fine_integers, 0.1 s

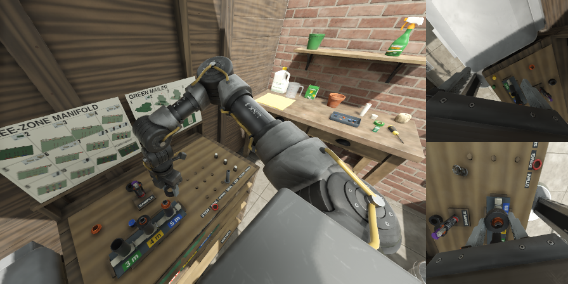R 467 -136 181, 0 0 -100, -93 -37 0, 47. L 440 352 346, 0 0 -100, 80 -60 0, 110. Base. Camera 114 -56 695, 58 -51 -64, -66 -75 0
46697,-13575,18147,-25928,17681,-56,4724,44048,35208,34610,28083,14015,14,11000,0,0,0

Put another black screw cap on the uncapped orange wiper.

46097,-10628,18334,-28141,14056,105,4136,44083,35218,34606,28080,14012,15,11000,-3,0,-1
